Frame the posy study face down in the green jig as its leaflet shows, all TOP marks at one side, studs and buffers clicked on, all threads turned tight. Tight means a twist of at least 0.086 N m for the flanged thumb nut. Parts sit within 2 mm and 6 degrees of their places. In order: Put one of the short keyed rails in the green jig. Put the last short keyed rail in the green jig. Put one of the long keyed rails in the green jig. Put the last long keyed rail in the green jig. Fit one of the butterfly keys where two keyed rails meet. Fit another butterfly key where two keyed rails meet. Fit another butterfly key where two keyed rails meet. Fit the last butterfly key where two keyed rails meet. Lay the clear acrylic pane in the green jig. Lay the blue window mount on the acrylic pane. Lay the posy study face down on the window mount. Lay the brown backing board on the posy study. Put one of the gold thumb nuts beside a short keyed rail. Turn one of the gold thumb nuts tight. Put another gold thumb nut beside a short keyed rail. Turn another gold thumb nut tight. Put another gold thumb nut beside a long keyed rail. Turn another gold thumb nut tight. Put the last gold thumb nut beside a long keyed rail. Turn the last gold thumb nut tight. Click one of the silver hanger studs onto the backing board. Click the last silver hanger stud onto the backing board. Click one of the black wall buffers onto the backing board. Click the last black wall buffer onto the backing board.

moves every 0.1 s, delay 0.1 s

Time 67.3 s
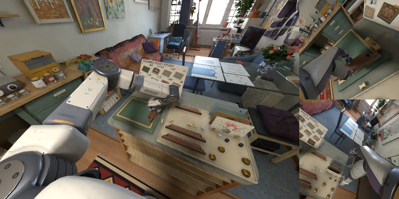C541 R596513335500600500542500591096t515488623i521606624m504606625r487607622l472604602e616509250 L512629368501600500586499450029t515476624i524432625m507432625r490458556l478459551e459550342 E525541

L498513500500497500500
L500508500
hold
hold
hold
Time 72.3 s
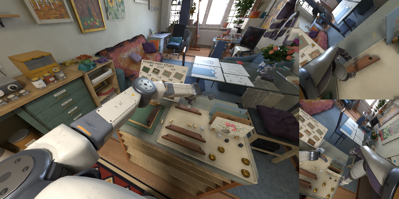C541 R596513335500600500542500591096t515488623i521606624m504606625r487607622l472604602e617510249 L579633386500600500459500409047t515484624i524423625m507422625r490460566l479461560e495563331 E525541

hold
hold
L500504500
L500510500
L500517499
L500520500t500495500i500505500m500505500e502516496
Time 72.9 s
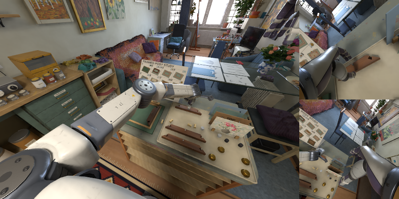C541 R596513335500600500542500591096t515488623i521606624m504606625r487607622l472604602e617510249 L579634386500600500459500409047t515484624i524423625m507422625r490460566l479461560e496564331 E525541

L500517500e500516496
L500511500t500495500i500505500m500505500e499512497
Lt500496500i500505500m500505500
Lt500496500i500505500m500505500
Lt500496500i500505500m500505500
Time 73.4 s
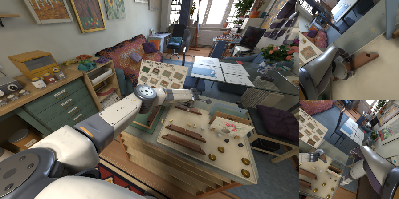C541 R596513335500600500542500591096t515488623i521606624m504606625r487607622l472604602e617510249 L579642386500600500459500409035t515479624i524429625m507429625r490460566l479461560e496570330 E525541

Lt500497499i500502499m499502499
Lt501488498i499505499m499505498r500500498l500500498
Lt502479494i499509497m499509496r500500497
Lt502477493i499510497m500510496l501500497
Lt502477493i499512497m500512496r500500497
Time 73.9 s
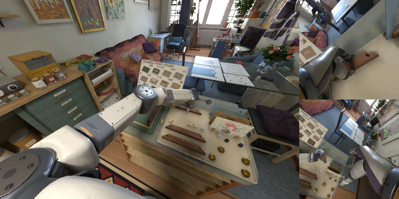C541 R596513335500600500542500591096t515488623i521606624m504606625r487607622l472604602e617510249 L579642386500600500459500409030t515476624i524431625m506431625r490460564l478461558e496570330 E525541

Lt501478494r500500497l501499497
hold
Lr500500497l500500498
L500496500m499511496l500500498
L500490500i498511497r500499497l500500498
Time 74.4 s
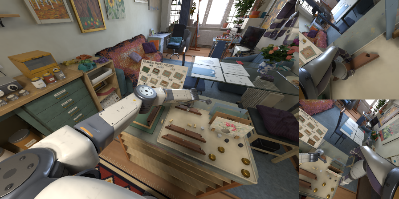C541 R596513335500600500542500591096t515488623i521606624m504606625r487607622l472604602e617510249 L579642386500600500459500409029t515476624i524432625m507432625r490460560l479460554e496570330 E525541

L499480501
L497469502500501500500l500499498
L490465506500505500500
L477471513500511500500r499499499
L462482521500518500500
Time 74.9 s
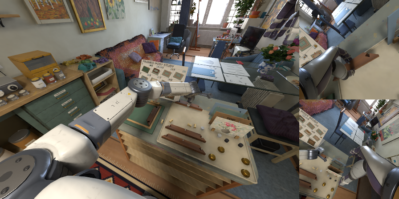C541 R596513335500600500542500591096t515488623i521606624m504606625r487607622l472604602e616510250 L576629388500600500455500411029t515476624i524432625m506432625r490459557l478459551e491564333 E525541

L449492527500524500500e444496519
L440499527499527499500r500498499l500499499e440502516
L435501525499528499500
L434502519500528500500
L432501515500529500500
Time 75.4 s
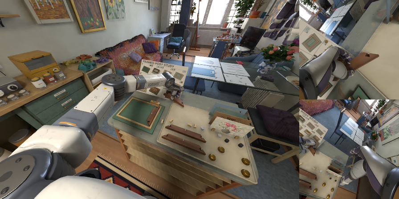C541 R596513335500600500542500591096t515488623i521606624m504606625r487607622l472604602e617510249 L549626400500600500421500438029t515476624i524432625m506432625r490457556l478458550e464563341 E525541

L430502509500528500500
L429502505499527499500
L430502500499526500500e459508493
L429502496499526500500e462504492
L429502491500526500500e464503492
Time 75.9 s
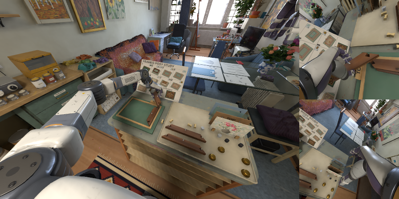C541 R596513335500600500542500591096t515488623i521606624m504606625r487607622l472604602e617510249 L513627403500600501402500482029t515476624i524432625m506432625r490457556l478458550e439569340 E525541

L429502488499525500500e466503489
L430502485499524500500e468501489
L431503482499523501500e469499488
L435504481499521501500
L442506482499518501500
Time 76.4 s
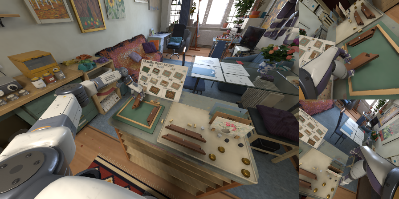C541 R596513335500600500542500591096t515488623i521606624m504606625r487607622l472604602e617510249 L477628396500600501403500524029t515476624i524432625m506432625r490457556l478458550e421570334 E525541

L456511485499514501500
L472516490499509501500
L487518495
L496514499499501500500
L500509500
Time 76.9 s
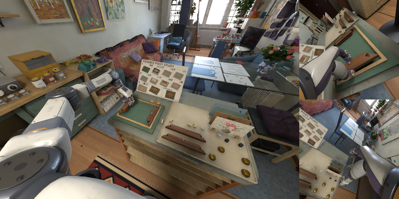C541 R596513335500600500542500591096t515488623i521606624m504606625r487607622l472604602e617510250 L461633391500600501408500540029t515476624i524432625m506432625r490457556l478458550e413572330 E525541

hold
L500500499500500501500
hold
hold
hold
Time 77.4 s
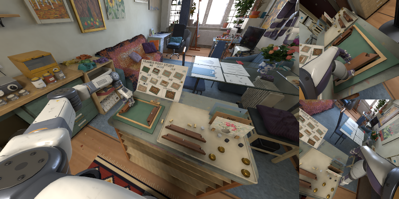C541 R596513335500600500542500591096t515488623i521606624m504606625r487607622l472604602e616510250 L461635391500600500409500541029t515476624i524432625m506432625r490457556l478458550e414573330 E525541

L500503500
L500505499
L500507499
L499507500
L498505501
L498503501
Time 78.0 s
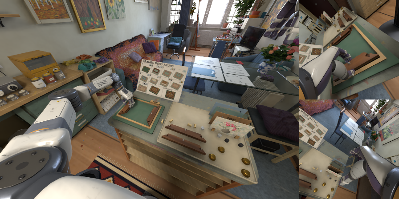C541 R596513335500600500542500591096t515488623i521606624m504606625r487607622l472604602e616510249 L461638390500600500409500541029t515476624i524432625m506432625r490457556l478458550e414574330 E525541

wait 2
Lt501483496i499509498m500508497
Lt500494499i500503499m500503499
Lt500501500i500499500m500499500
Lt500503500i500497500m500497500
Lt500505500i500495500m500495500
Lt500506500i500493500m500493500r500502504l501502504
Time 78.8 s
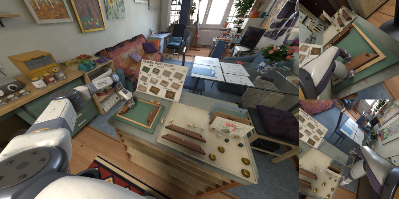C541 R596513335500600500542500591096t515488623i521606624m504606625r487607622l472604602e616510250 L460639391500600500409500541034t515478624i524430625m506430625r490457556l478458550e414574330 E525541

Lt500504500i500495500m500495500r500501503l501503504
Lt500501500i500498500r500502507l500501504
Lr500501504l500501502
Lr500500504l500500502
Lr500500502
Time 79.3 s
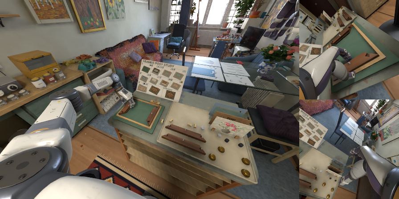C541 R596513335500600500542500591096t515488623i521606624m504606625r487607622l472604602e616510249 L460639391500600500409500541044t515483624i524424625m506423625r490459562l478460555e414574330 E525541

Lr500500502l501500502
L500499500r500500502
L500494500r500500502l500500502
L501487500500501500500r500501501l500500502
L504478498500502500500r500501501
L510472494500505500500t500501500i500498500m500499500e496486500
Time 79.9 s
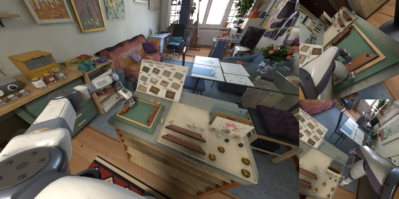C541 R596513335500600500542500591096t515488623i521606624m504606625r487607622l472604602e616510249 L460636391500600500409500541044t515483624i524424625m506423625r490459566l478461558e414573330 E525541

L523474487500511500500
L537482479500517500500i500499500
L551491472499523500500
L559496468499526500500e528501513
L563499467500528500500e536503515
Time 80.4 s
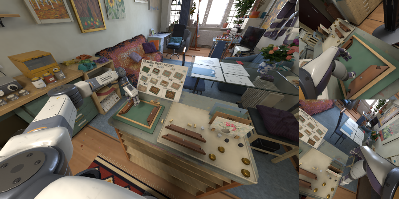C541 R596513335500600500542500591096t515488623i521606624m504606625r487607622l472604602e617510250 L475626383500600500421500561046t515484624i524422625m506423625r490460566l479461559e417570332 E525541

L563500465500529500500e541503515
L562500466500528500500e546503514
L562499466500528500500e551502512
L563500466499528500500e558503509
L563500465499528500500e563502506
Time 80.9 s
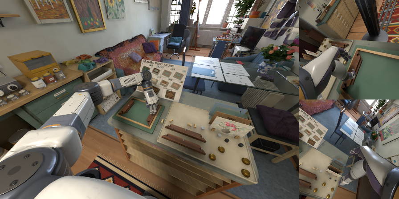C541 R596513335500600500542500591096t515488623i521606624m504606625r487607622l472604602e616510250 L507626365500600501460499592046t515484624i524422625m506422625r490460566l479461559e438571339 E525541

L563500465500528500500e566502501
L562499466500528500500e569500495
L563500465500529500500e575496489
L562500466500528500500
L555503470500525500500
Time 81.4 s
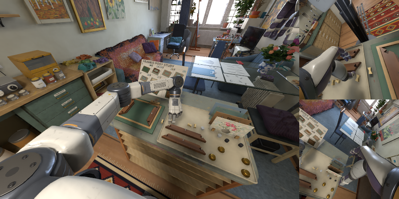C541 R596513335500600500542500591096t515488623i521606624m504606625r487607622l472604602e616510249 L539626348500600500510500600046t515484624i524422625m506422625r490460566l479461559e473571339 E525541

L546507475500520499500
L530512483500514499500
L517516490500508500500
L506515496
L502511499
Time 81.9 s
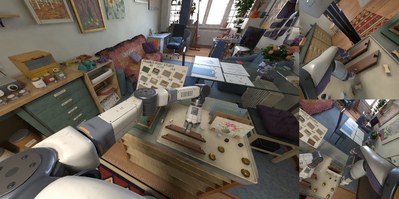C541 R596513335500600500542500591096t515488623i521606624m504606625r487607622l472604602e616510250 L559630337500600499540501592046t515484624i524422625m506422625r490460566l479461559e500572327 E525541

hold
hold
L500500500
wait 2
L500505500
L500511499
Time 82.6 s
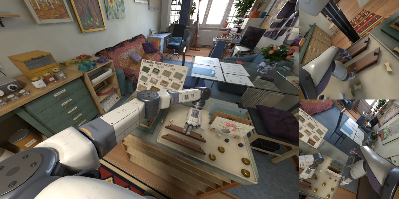C541 R596513335500600500542500591096t515488623i521606624m504606625r487607622l472604602e616510250 L560633336500600500541500591046t515484624i524422625m506422625r490460566l479461559e501573326 E525541

L500517498
L500519499t500495500i500505500m500505500
L500516499
L500511499t500495500i500505500m500505500
L500505500t500496500i500504500m500505500
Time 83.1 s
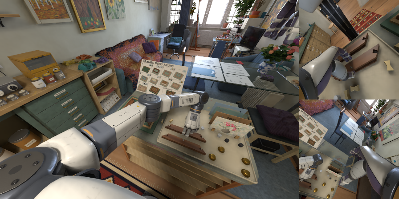C541 R596513335500600500542500591096t515488623i521606624m504606625r487607622l472604602e616510249 L559640336500600499541501591039t515480624i524426625m506426625r490460566l479461559e503577324 E525541

Lt500496500i500504500m500505500
Lt500501500i500504500m500505500
Li500504500m500500499
Lt501494499i500501500m500502499
Lt502483497i499504499m500505498r500500497l500500498
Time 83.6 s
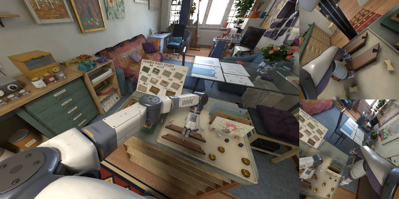C541 R596513335500600500542500591096t515488623i521606624m504606625r487607622l472604602e616510250 L560642336500600500541500591033t515480625i524432625m506431625r490460566l479461559e503577323 E525541

Lt502476494i499508498m500510497l501500497
Lt502477493i499510497m500511496r500500497
Lt502477493i499511497m499512496r500500497l501499498
Lr500500497l501499498
Lt502478494r500500497l500500498
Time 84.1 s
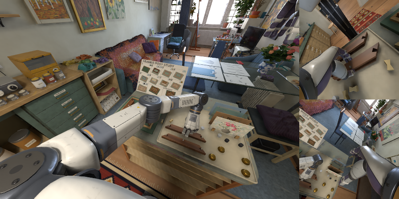C541 R596513335500600500542500591096t515488623i521606624m504606625r487607622l472604602e616510249 L559642336500600500541500591029t515476624i524431625m506431625r490460562l479460556e503577323 E525541

L500496500r500500497l500500498
L500490500e495492504
L499479501r500499497l500499498
L498468501500498500500
L494465505500492500500
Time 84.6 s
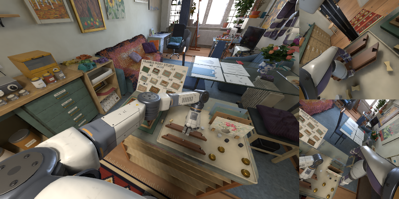C541 R596513335500600500542500591096t515488623i521606624m504606625r487607622l472604602e616510249 L559636336500600500540500591029t515476624i524431625m506431625r490460558l479459553e502575325 E525541

L488470512500484500500r500499499l500499499
L481481519500474500500e460494522
L475491525500466500500e448499523
L471498528500461499500m500512496r499499499e441503522
L469500529499459499500
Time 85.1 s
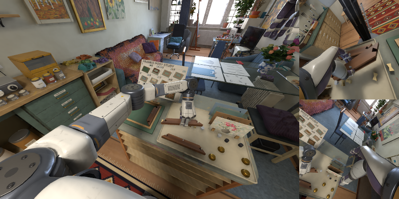C541 R596513335500600500542500591096t515488623i521606624m504606625r487607622l472604602e616510249 L551625344500600501500499600029t515476624i524431625m506431625r490458557l478458551e485570335 E525541

L469499529499458500500
L469499529500458500500
L470500529500459500500
L470500530500459500500e443499499
L470500530500458500500e445495496
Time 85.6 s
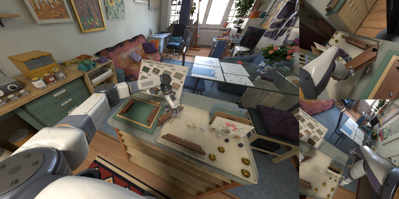C541 R596513335500600500542500591096t515488623i521606624m504606625r487607622l472604602e616510249 L535625359500600500433500574029t515476624i524431625m506431625r490458556l478458551e454573340 E525541

L469499530500458499500
L469499529500459499500
L470500529500459500500
L470500529500458500500
L470500529500458500500e467488490
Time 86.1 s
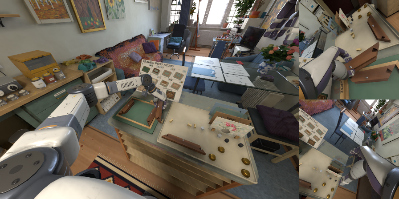C541 R596513335500600500542500591096t515488623i521606624m504606625r487607622l472604602e617510249 L520625375500600500400500509029t515476624i524431625m506431625r490458556l478458551e429571337 E525541

L470499529500458500500e472486491
L471498529500459500500e478488492
L470500529500459500500e483492493
L470499529500459500500t501478494r500499499e488493495
L472502527500461500500
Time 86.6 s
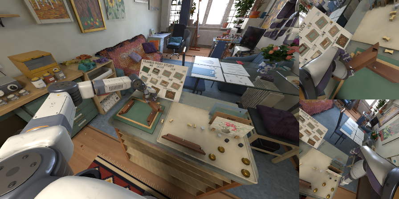C541 R596513335500600500542500591096t515488623i521606624m504606625r487607622l472604602e617510249 L505625388500600500416500445029t515476624i524431625m506431625r490458556l478458551e416566332 E525541

L475504525500465500500
L481509519500472500500
L488514512500482501500
L495517506500491501500
L499514502
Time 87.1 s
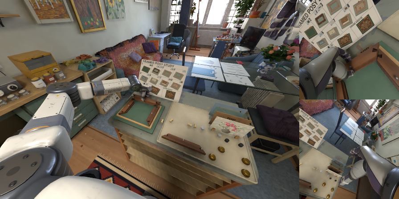C541 R596513335500600500542500591096t515488623i521606624m504606625r487607622l472604602e616510249 L494630399500600500458500409029t515476624i524431625m506431625r490457556l478458551e415566332 E525541

L500508500
hold
hold
L500500500
hold
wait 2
